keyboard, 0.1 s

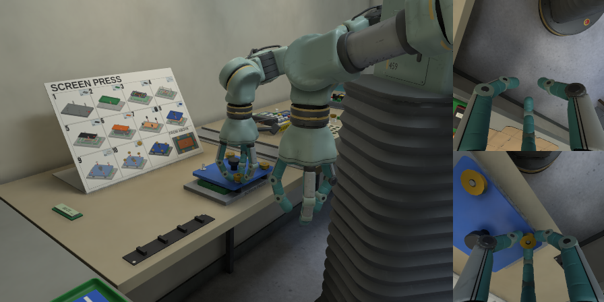R 31 370 854, 0 100 0, -32 0 -95, 22, tips 0 -19 146, 16 10 146, -17 9 147. L 130 308 570, 1 100 0, 90 0 44, 36, tips 0 26 146, 23 -13 147, -23 -13 147. Base. Camera 1229, 0 34 94, 100 0 0

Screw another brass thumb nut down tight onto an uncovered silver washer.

R> x15 thumb 0 -2 1 index 2 1 1 middle -2 2 1
